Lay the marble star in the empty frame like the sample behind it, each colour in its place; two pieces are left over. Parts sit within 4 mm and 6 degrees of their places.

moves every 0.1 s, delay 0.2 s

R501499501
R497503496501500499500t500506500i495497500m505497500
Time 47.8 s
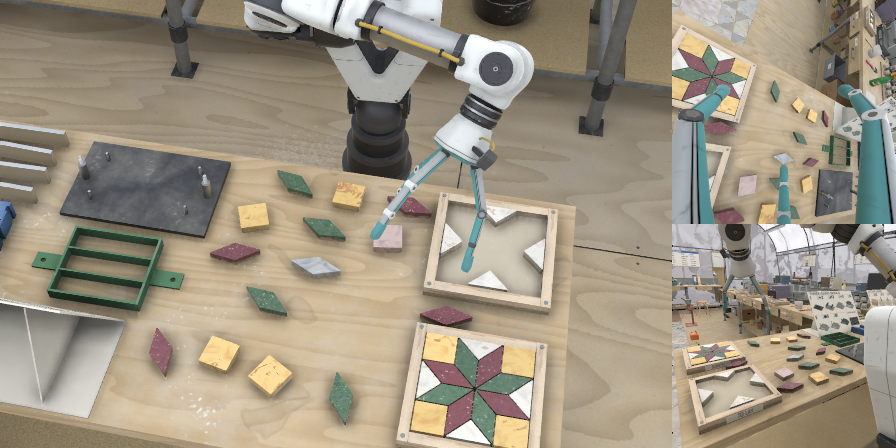C552 R525797472454574451413475543175t500404700i583548700m417548700e477731542

R491508488503499499500t500512500i490494500m510494500
R483515477506498497500t500512500i490494500m510494500
R476522468509497496500t500511500i491495500m509495500
R471528460511496494500t500511500i490495500m510495500
R468533456512495494500t500511500i490495500m510495500
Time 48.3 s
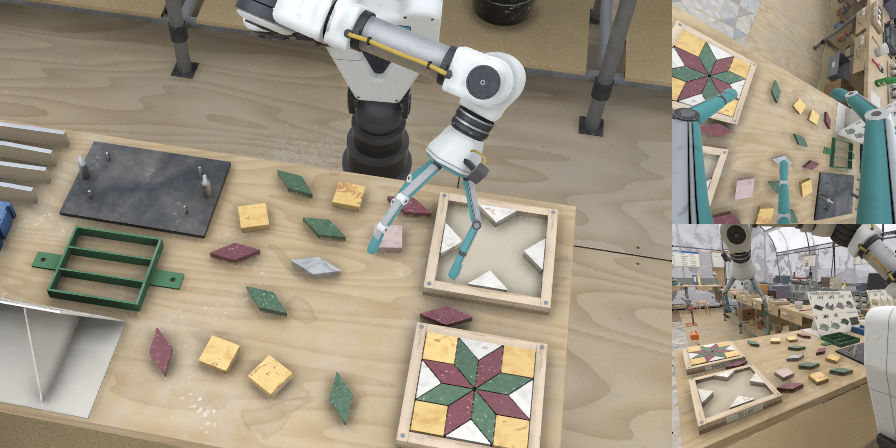C552 R519803464458579456411475539149t500420700i570540700m430540700e472735538

R466537454513494493500t500511500i491495500m509495500
R466539455514493492500t500511500i491494500m509494500
R467542456515493490500t500511500i491494500m509494500
R468544458516492489500t500511500i490494500m510494500
R471547461517492489500t500511500i490495500m510494500
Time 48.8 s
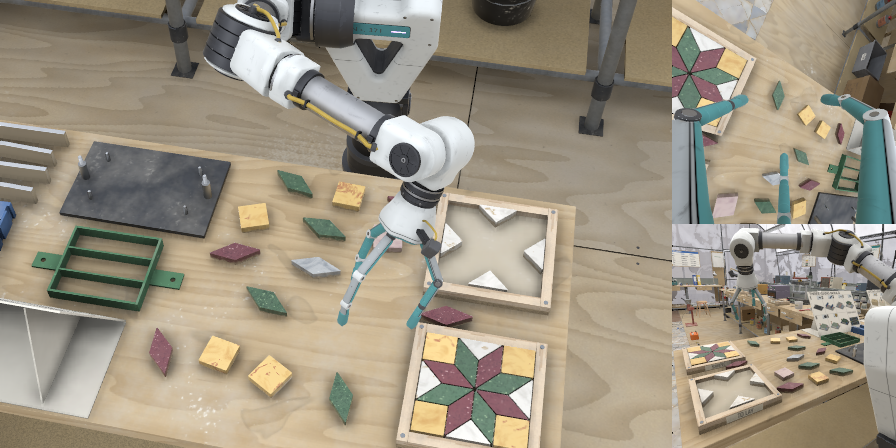C552 R505820446472592471405480526113t500438700i555532700m445532700e459751528

R474548466517491488500t500511500i490494500m510494500
R480547473516491488500t500511500i490494500m510494500
R485544480515491488500t500512500i490494500m510494500
R490537487513492490500t500512500i490494500m510494500
R495530493510494491500t500510500i490494500m510494500
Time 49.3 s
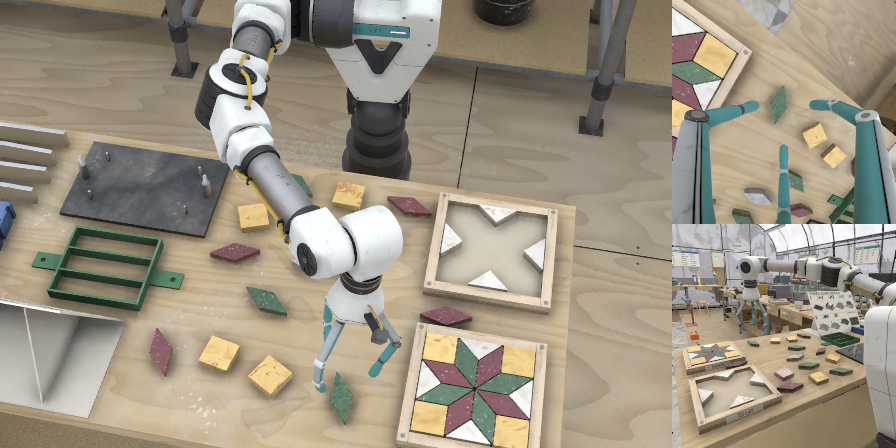C552 R497839435491599490401492511081t500454700i541524700m459523700e457772519

R499520497506496494500t500506499i492496499m508496499
R500510500503498497500t500518496i477487495m523487495
Rt500503499i497498499m503498499
R501499502t500497501i503502501m497502501
hold
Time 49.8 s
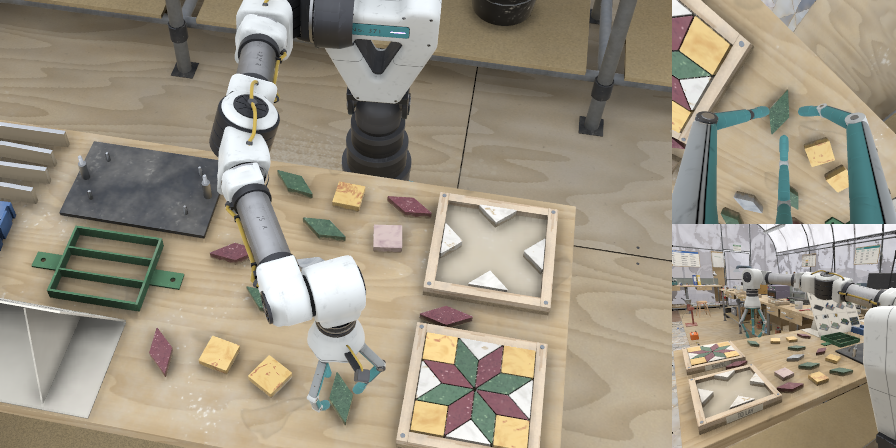C552 R495848433500600500400500505035t500474697i520512697m480511697e461781517

Ri505503501m495503501
hold
hold
R502498502
R502497503
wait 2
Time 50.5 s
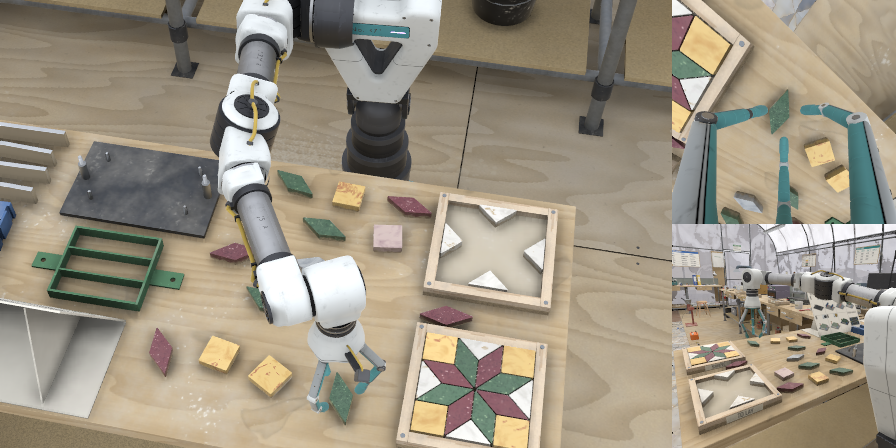C552 R496848434500600500400500505057t500465699i530518699m470518699e461781517

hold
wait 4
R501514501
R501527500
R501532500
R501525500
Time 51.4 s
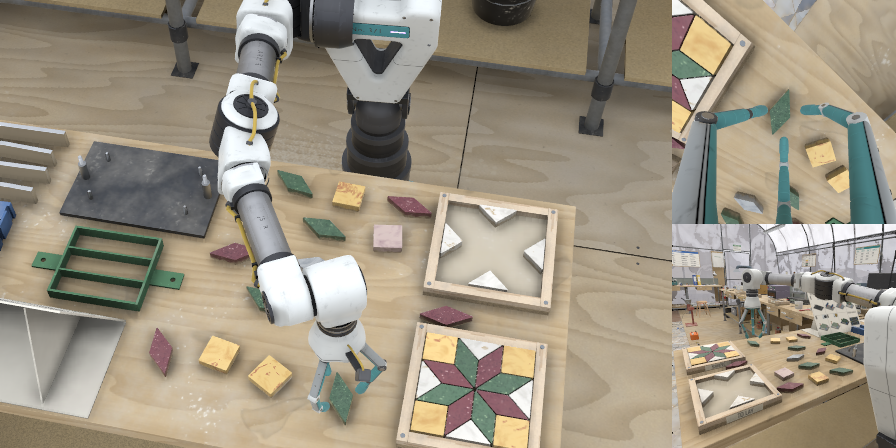C552 R496853434500600500400500505057t500465699i531518699m470518699e460783516

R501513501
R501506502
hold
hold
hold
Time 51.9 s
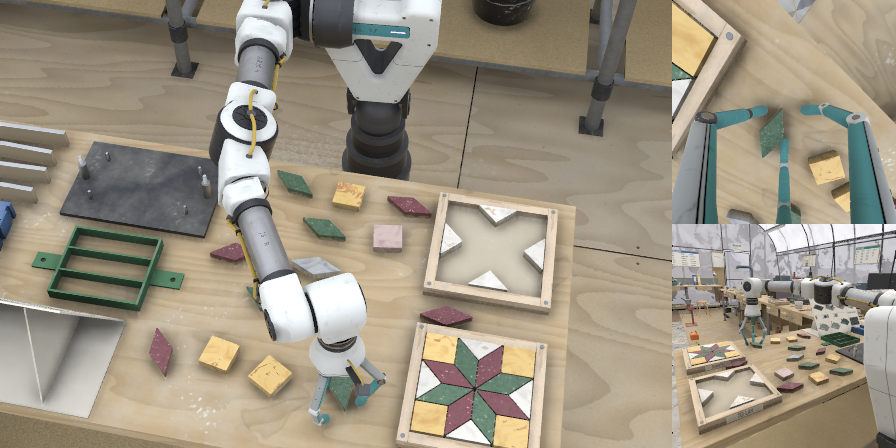C552 R496859433500600500400500505058t500465699i531518699m469518699e460786516

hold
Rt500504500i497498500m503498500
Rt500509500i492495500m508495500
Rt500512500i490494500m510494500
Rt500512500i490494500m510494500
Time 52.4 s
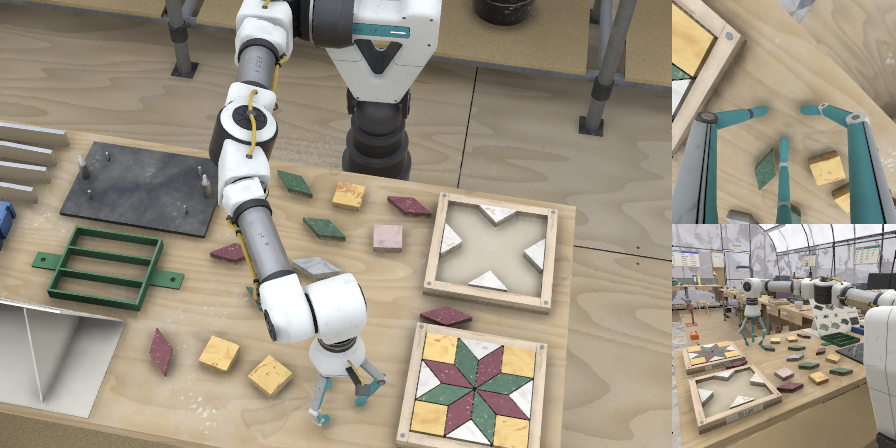C552 R496859433500600500400500505051t500469699i528516699m472516699e460786516

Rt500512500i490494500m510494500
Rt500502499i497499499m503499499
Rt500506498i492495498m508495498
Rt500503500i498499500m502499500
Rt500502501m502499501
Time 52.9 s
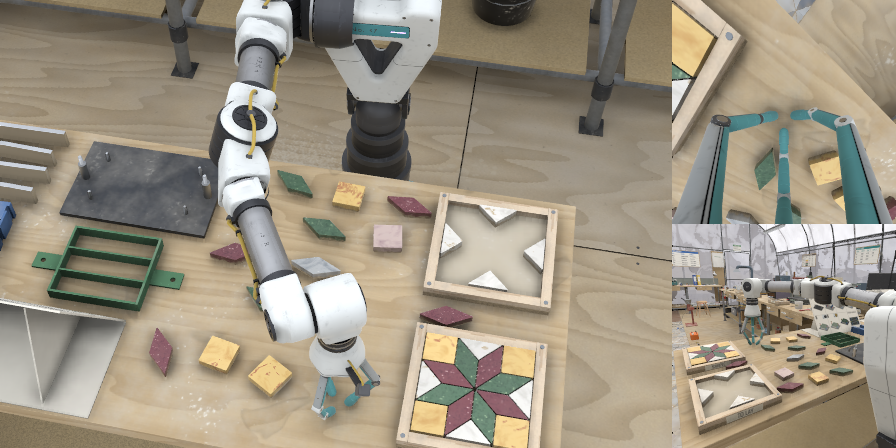C552 R496858433500600500400500505019t500484698i514508698m486508698e460786516

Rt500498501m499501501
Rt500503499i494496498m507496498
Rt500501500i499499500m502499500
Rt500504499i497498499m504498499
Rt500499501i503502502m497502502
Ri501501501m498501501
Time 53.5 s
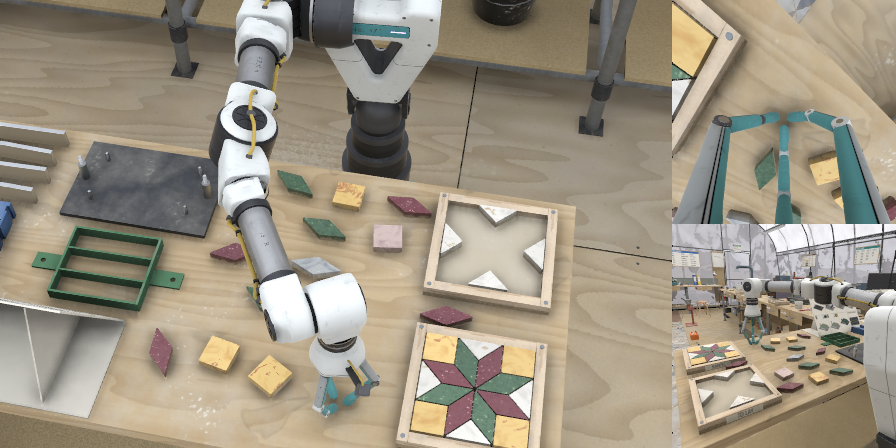C552 R496858433500600500400500505015t500486700i512507699m488507700e460786516

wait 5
R501489502t500495500i505503500m495503500
R501479504t500489500i510506500m490506500
R499467511500499500500t500484500i514508500m486508500
R496463521t500484500i514508500m486508500
R491469537500498500500
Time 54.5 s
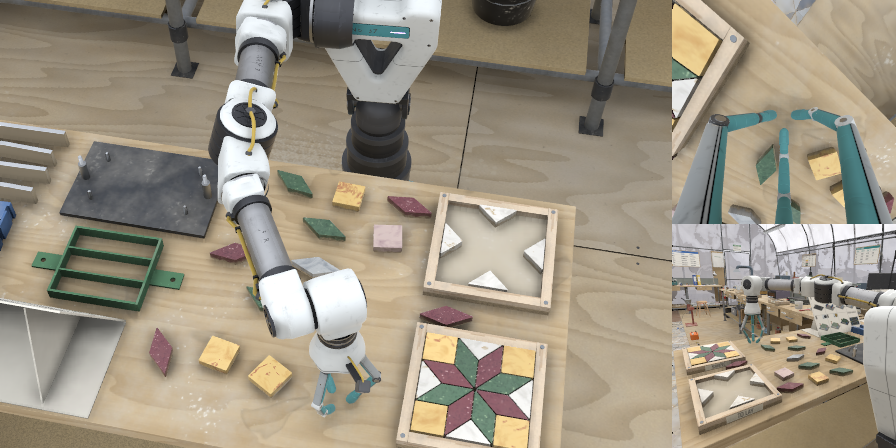C552 R496852435500600500400500504042t500472700i524514700m476514700e459783516

R488480551e441475517
R487495556501498500500
R489507551501498500500
R493517535501498500500
R497519520
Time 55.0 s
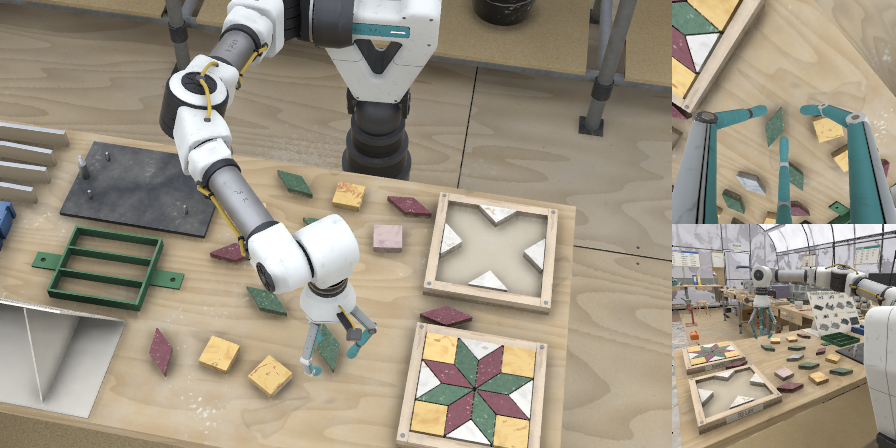C552 R491847454500600499400500501058t500464700i530518700m470518700e436773524

R500514509501499500500
hold
hold
hold
hold
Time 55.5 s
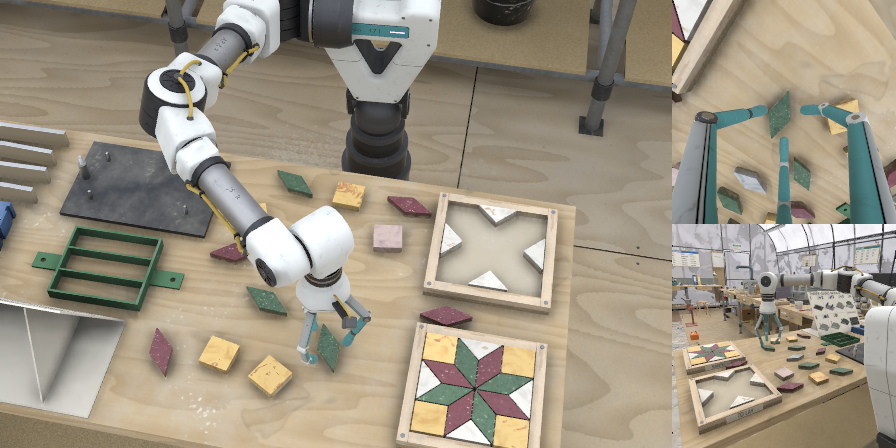C552 R491852458500600500400500500058t500464700i530518700m470518700e432775525

hold
R501499501
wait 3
R501507500500499500500
R502515500
R502518500
R502515500
R501508501
hold
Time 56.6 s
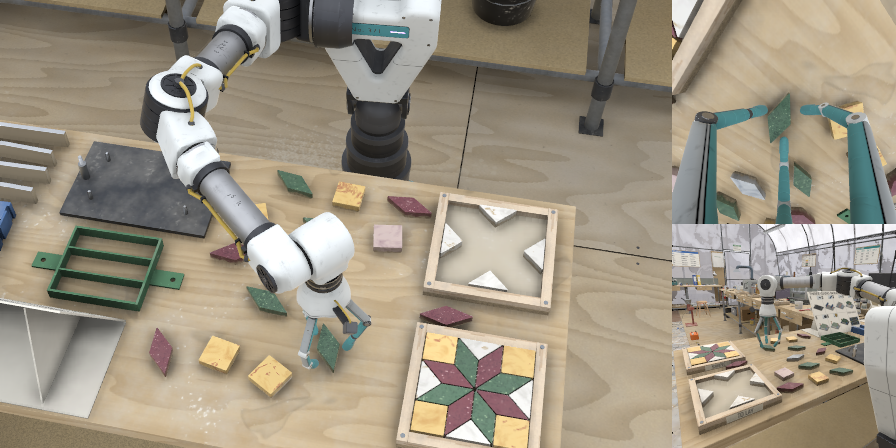C552 R491857457500600500400500499058t500464700i530518700m470518700e432778524

hold
hold
Rt500505500i496498500m504497500
Ri497498501
Rm504498500
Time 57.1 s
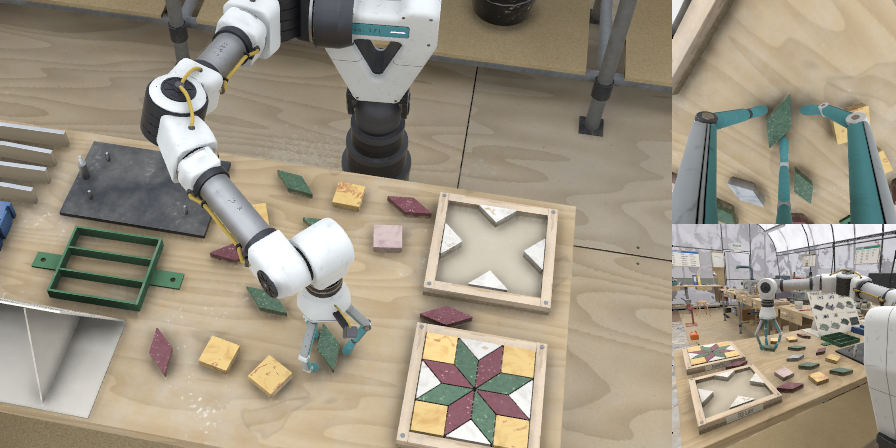C552 R491858457500600500400500499053t500467700i529517700m471516700e432779524

Rt500505500i497498501m504498500
Ri496498500m504498500
Ri495497500
Rt500504499i495497499m504497499
Rt500505499i495497499m505496499
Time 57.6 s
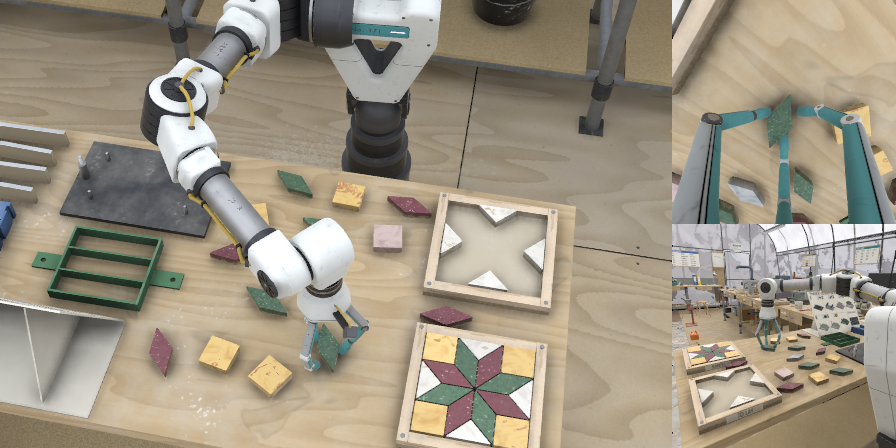C552 R491858457500600500400500499044t500472700i524514700m475515700e432779524

Rt500506499i495497500m505495499
Ri496498500
Ri496498500m504494499
hold
hold
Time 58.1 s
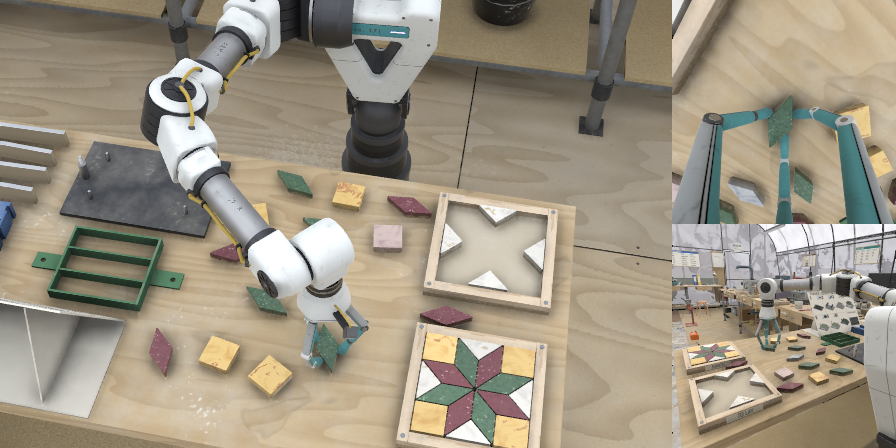C552 R491858457500600500400500499037t500473700i517510700m475515700e432779524

hold
hold
hold
R501489501
R502479502
R508469507
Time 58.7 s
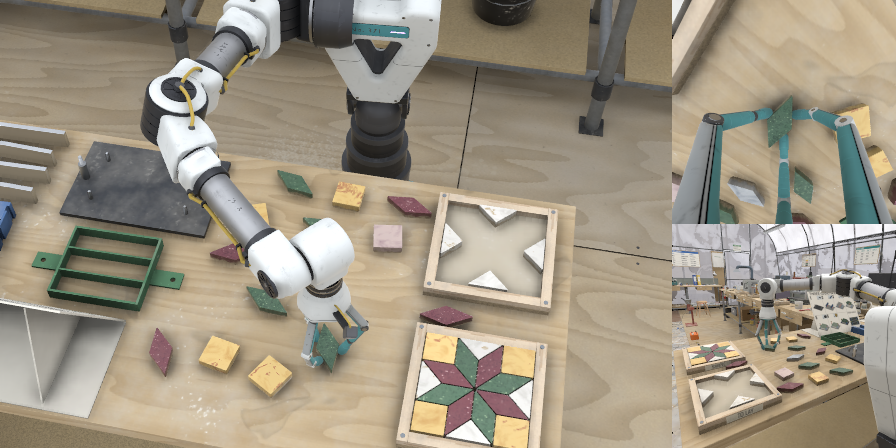C552 R491858457500600500400500499037t500473700i517510700m475514700e432778524

R516466514500499500500
R529471526
R540478536500499500500e510483501
R548486543
R551491546500499500500
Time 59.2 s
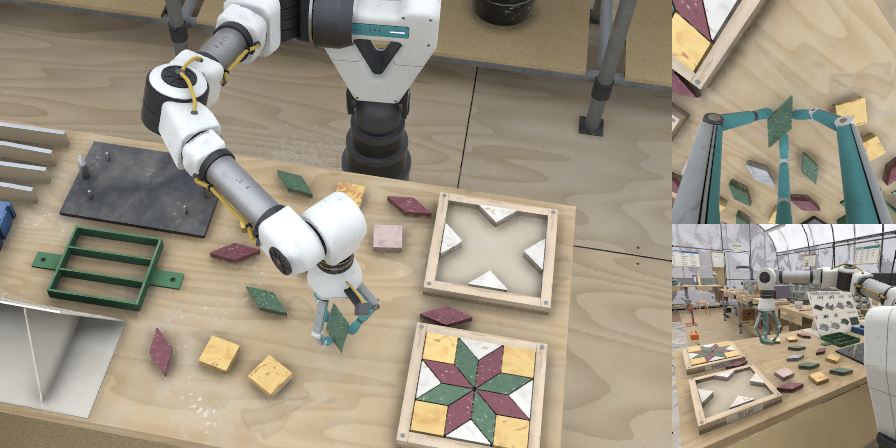C552 R499846464500600500400500498037t500473700i517510700m475514700e434772525

R552495547
R551497547
R551498547
R551499547501499500500
R552499547e530493496
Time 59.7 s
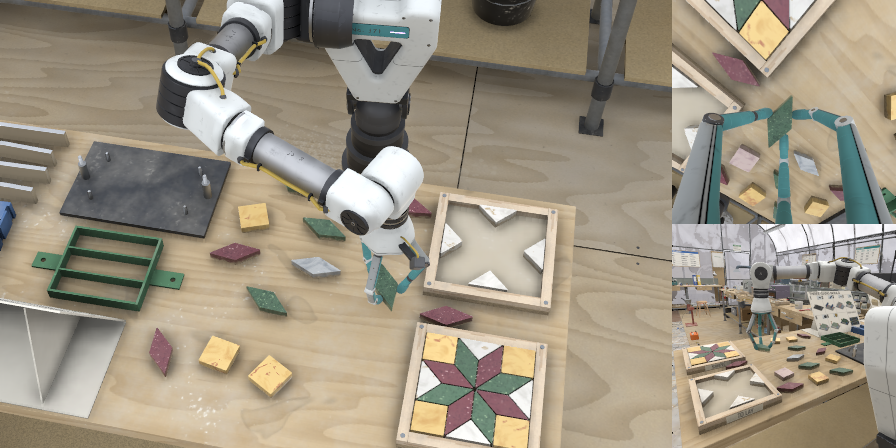C552 R523844485500600500400500497037t500473700i517510700m475514700e442767524

R552499546e534493496
R552499546500499500500
R551500547
R551500547500499499500
R551501546500499499500
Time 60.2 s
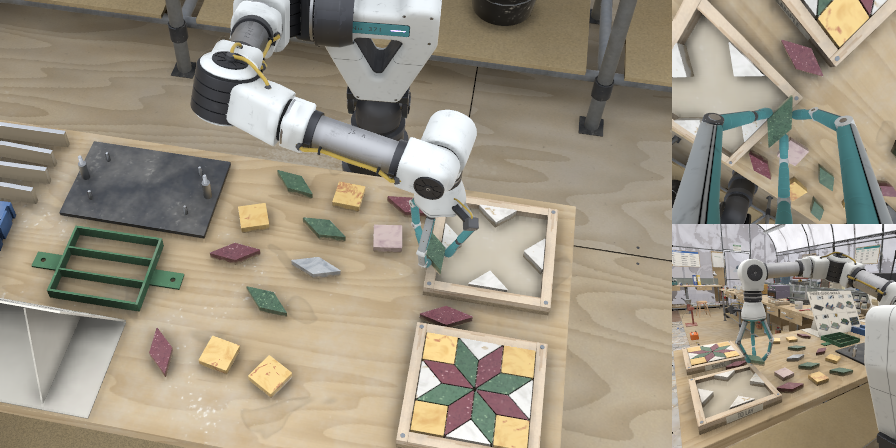C552 R543844502499600500400499496037t500473700i517510700m475514700e458763522

R547503543e541496502
R541506538
R530510527500499500500
R519511518
R510509509
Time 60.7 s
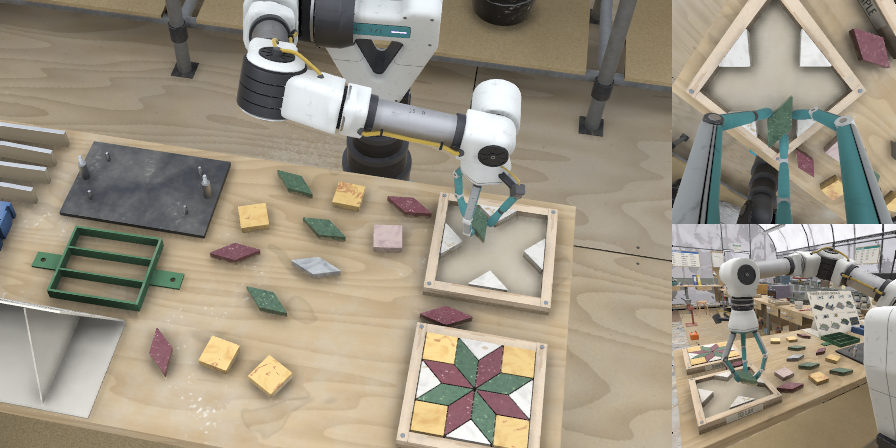C552 R563846518500600500400500495037t500473700i517510700m475514700e475761522

R504505504
hold
hold
hold
hold
hold
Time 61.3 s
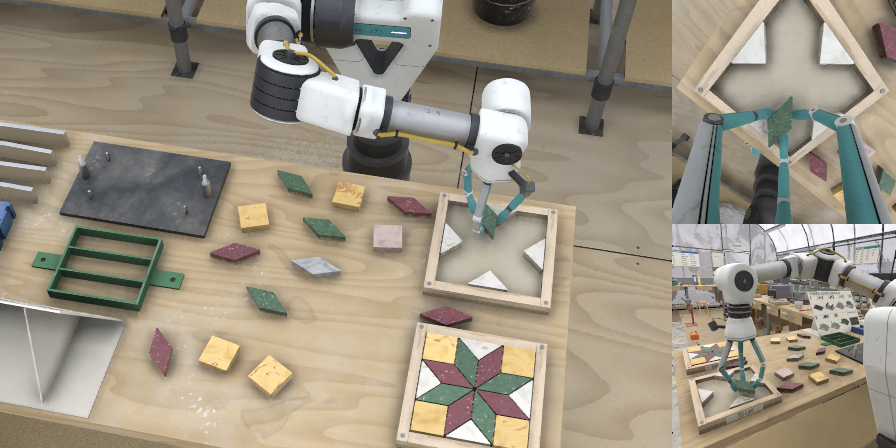C552 R565849520500600500400500494037t500473700i517510700m475514700e477763522

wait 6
R501500500500499500500
R501502500500498500500
R501504501
R501505501
R500505501
R500505501
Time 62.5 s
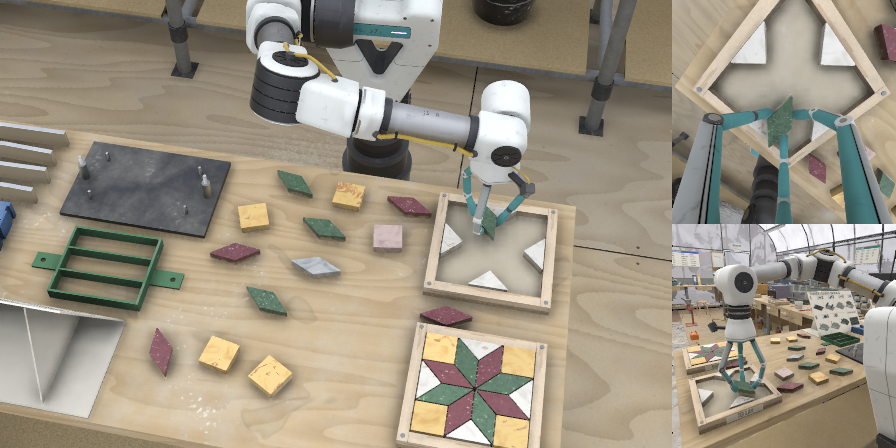C552 R565850520500600500400500493037t500473700i517510700m475514700e477764521

R500505501
R501505501
R501505501
R501505501
R501505501
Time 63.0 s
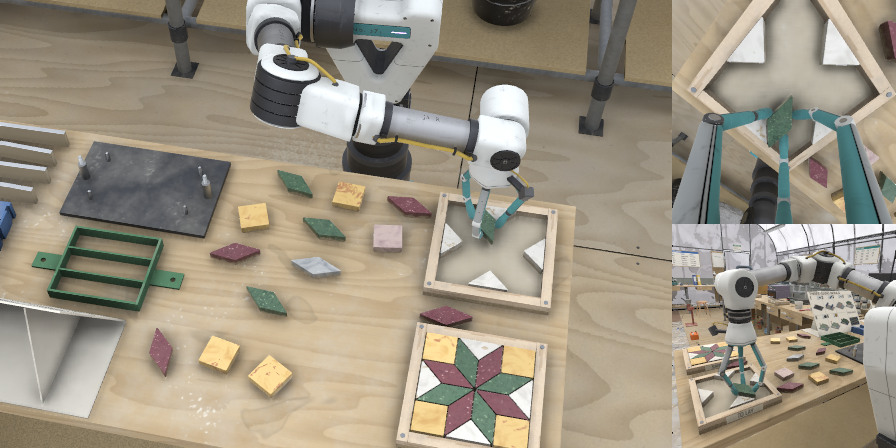C552 R565853520500600500400500493037t500473700i517510700m475514700e477765521

R501505501
R501504501
hold
hold
hold
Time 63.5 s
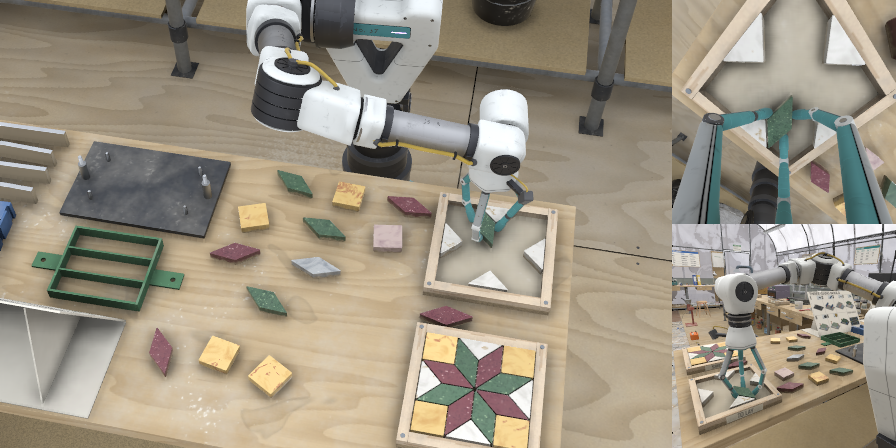C552 R565855520500600500400500493037t500473700i517510700m475514700e477766520

Rt500500499i499499500m502497500
Rt500499500i501500500m500500501
Ri501501500m499501500
Rt500499500i502501500m498501499
Rt500498500i502502500m498501499
Rt500497500i503502500m497501500
Rt500493500i511506500m494504500
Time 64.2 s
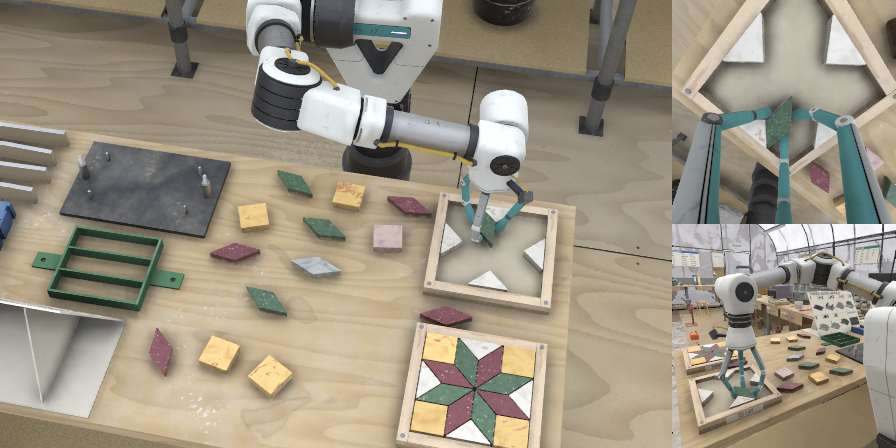C552 R565855520500600500400500493042t500471700i519511700m473515700e477766520

Ri512506500m495503500
Rt500497500m498501500
Ri503502499
R500495501
R499486501
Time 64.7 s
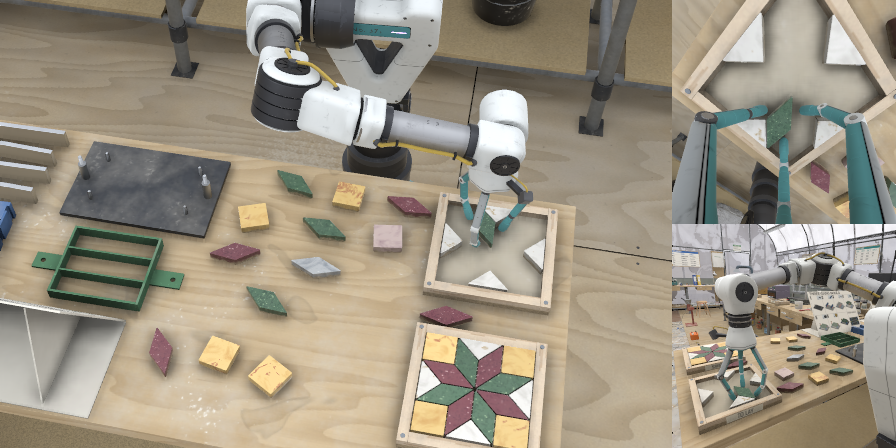C552 R565855520500600500400500493058t500465700i531518700m469518700e477766521

R490478499500497500500
R477474497500493500500
R461477493500489500500m500500499
R447483490500486500500
R439489488500484500500e438500502
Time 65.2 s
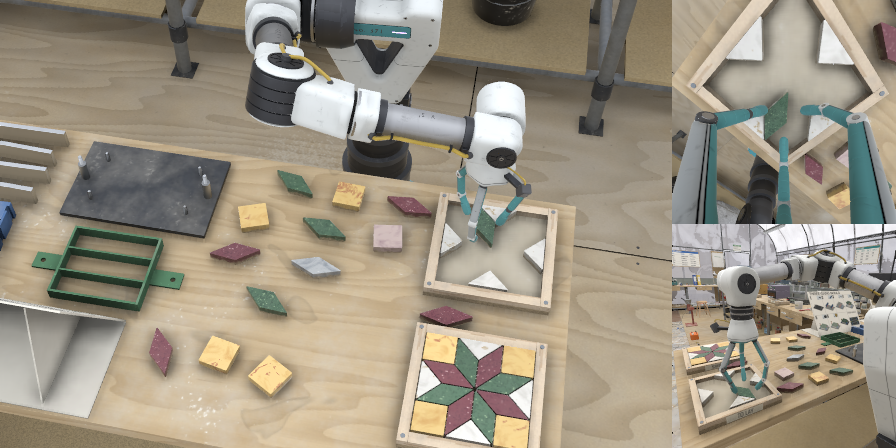C552 R558848519500600500401500486058t500465700i530518699m469518700e470763521

R434494488500482501500e436503505
R434496488500482501500e436505509
R434498488500482501500
R434499487500482501500
R434500488501482501500
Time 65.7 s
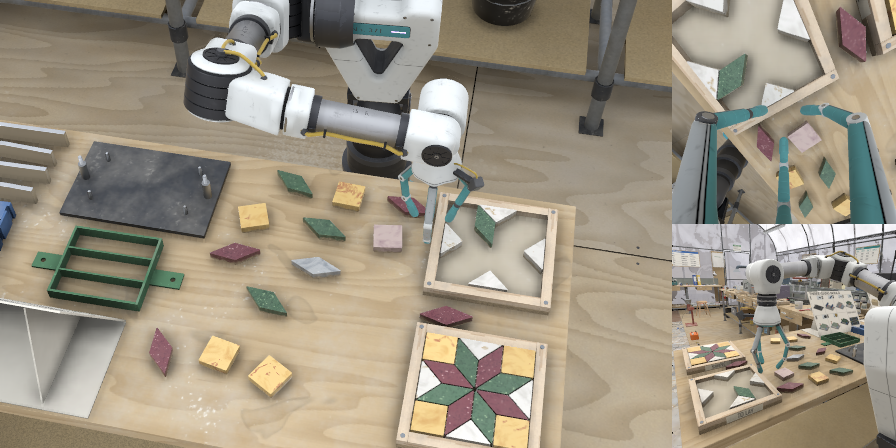C552 R531845514501600499408500462058t500465700i530518699m469518699e442764525

R434500487500482501500
R434500487500482501500e442515525
R438501488500482501500e446514527
R443503490500482501500e453513527
R455505492500483501500e463511523
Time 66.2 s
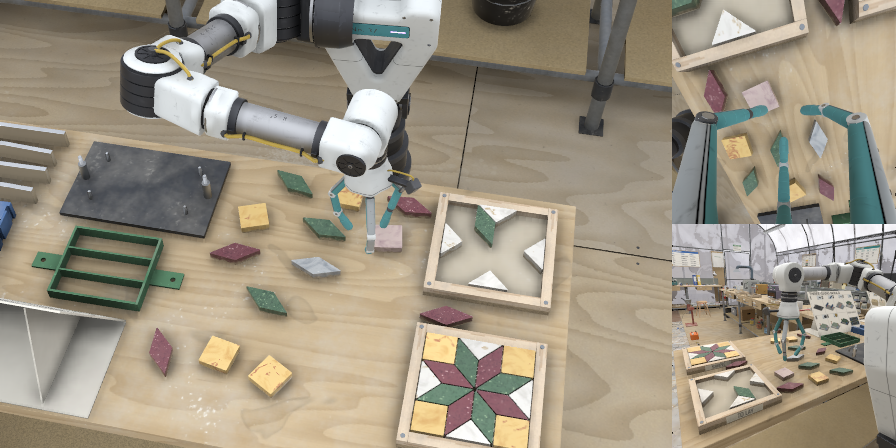C552 R504845509501600500420500441058t500465700i530518699m469518699e417770535

R468508494500485501500
R481508497500490501500
R492505498
R498501500500498500500
hold
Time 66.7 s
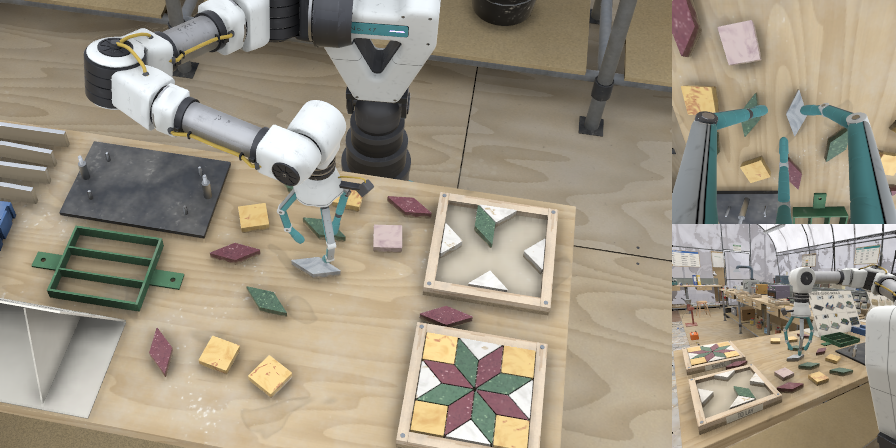C552 R488848507500600500434500425058t500465700i530518699m469518699e406774542

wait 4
R502499501
hold
hold
B495500500
B483501500
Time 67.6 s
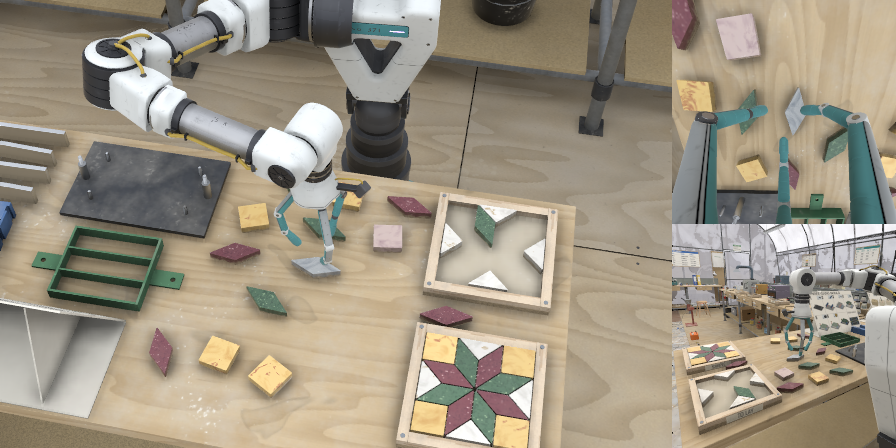C552 R488848507500600500435500424058t500465700i530518699m469518699e406774542

B470502500
B463502501
B468502501
B482501500
hold
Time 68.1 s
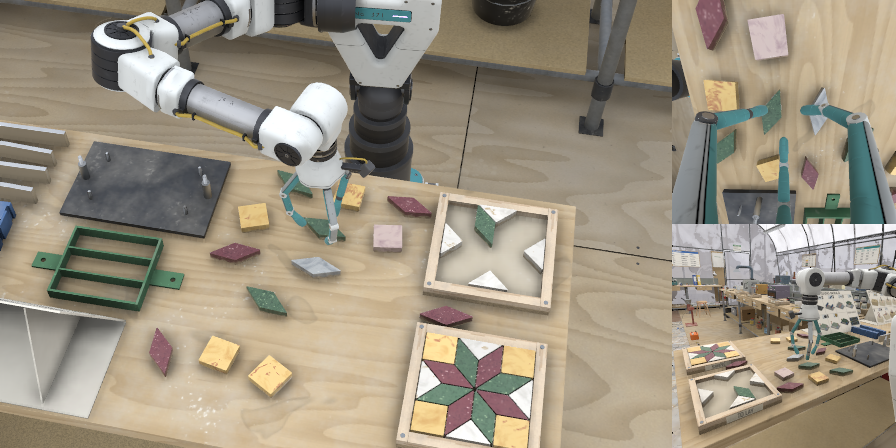C552 R491848521500600500435500424058t500465700i530518699m469518699e409774556

hold
hold
hold
hold
hold
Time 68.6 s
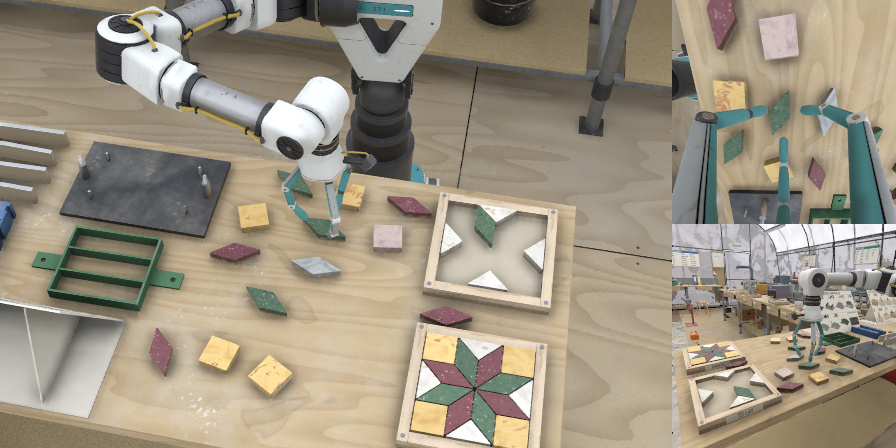C552 R491848522501600500435500424058t500465700i530518699m469518699e409774557

hold
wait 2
R502512500
R503524500
R502529500500499501500
R502523500
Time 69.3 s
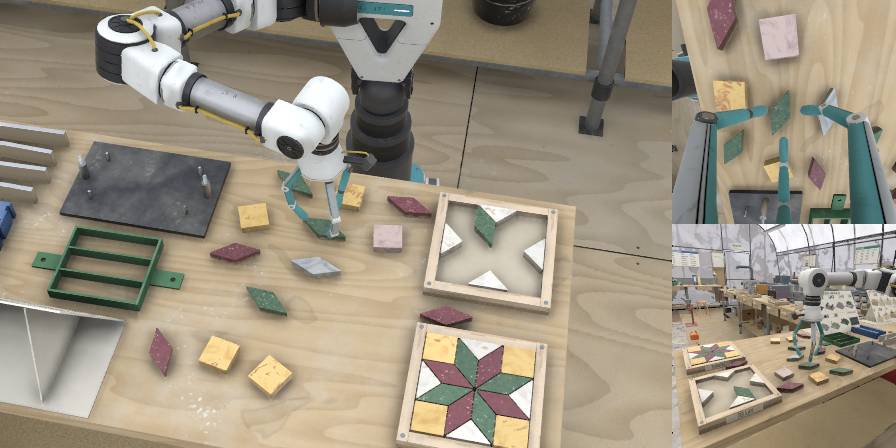C552 R491852522500600500435500424058t500465700i530518699m469518699e409776556

R501513501
hold
hold
hold
hold
